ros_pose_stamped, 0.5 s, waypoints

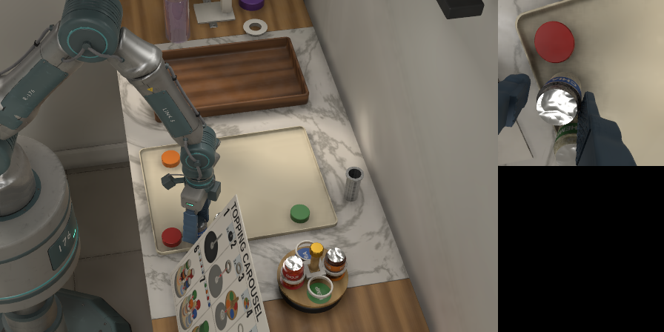R 467 103 51, 0 0 -100, 10 100 0, 57. Base. Camera 806 -996 1589, -13 63 -76, 97 23 3
pose: {position: {x: 0.4668, y: 0.1026, z: 0.0510}, orientation: {x: 0.048, y: 0.999, z: 0.001, w: 0.001}}
gripper: {position: 0.0571}
base: {forward: 0.0000, left: 0.0000, turn_left: 0.000}

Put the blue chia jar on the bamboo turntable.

pose: {position: {x: 0.4668, y: 0.1027, z: 0.0512}, orientation: {x: 0.044, y: 0.999, z: -0.001, w: 0.002}}
gripper: {position: 0.0411}
base: {forward: 0.0002, left: 0.0001, turn_left: 0.000}
